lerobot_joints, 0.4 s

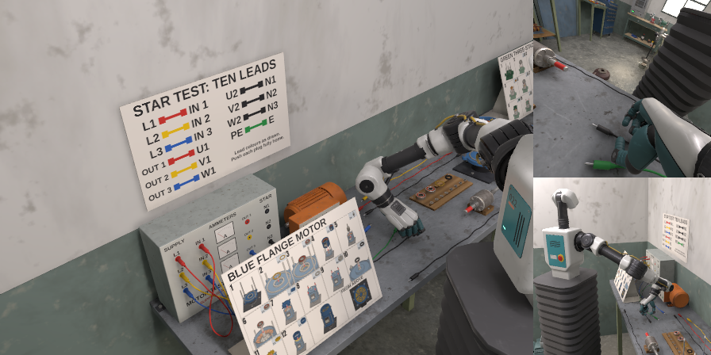R joints -29 70 74 -96 97 33, 109 -518 26, -21 -20 -96, -68 73 0, 10, tips 17 29 106, 18 66 108, 6 43 74, -10 40 66, -21 39 60. Torso joints 448. Base. Camera 463 697 1004, 5 -85 -52, -100 0 -9
{"j1.pos": -28.7, "j2.pos": 69.9, "j3.pos": 73.8, "j4.pos": -95.9, "j5.pos": 96.6, "j6.pos": 33.4, "grip.pos": 11, "thumb_x.pos": 17.5, "thumb_y.pos": 29.1, "thumb_z.pos": 106.3, "index_x.pos": 17.9, "index_y.pos": 65.5, "index_z.pos": 107.5, "middle_x.pos": 6.5, "middle_y.pos": 43.2, "middle_z.pos": 74.1, "ring_x.pos": -9.7, "ring_y.pos": 40.4, "ring_z.pos": 66.1, "little_x.pos": -21.1, "little_y.pos": 38.9, "little_z.pos": 59.5, "t1.pos": 448.2, "forward.pos": 0.0, "left.pos": 0.0, "turn_left.pos": 0.0}

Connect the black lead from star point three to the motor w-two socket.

{"j1.pos": -30.8, "j2.pos": 70.3, "j3.pos": 70.9, "j4.pos": -94.7, "j5.pos": 94.8, "j6.pos": 30.9, "grip.pos": 10, "thumb_x.pos": 17.4, "thumb_y.pos": 28.5, "thumb_z.pos": 106.6, "index_x.pos": 18.5, "index_y.pos": 65.8, "index_z.pos": 107.5, "middle_x.pos": 6.5, "middle_y.pos": 43.2, "middle_z.pos": 73.5, "ring_x.pos": -9.8, "ring_y.pos": 40.5, "ring_z.pos": 65.4, "little_x.pos": -20.9, "little_y.pos": 38.8, "little_z.pos": 59.5, "t1.pos": 448.2, "forward.pos": -0.1, "left.pos": 0.0, "turn_left.pos": 0.0}
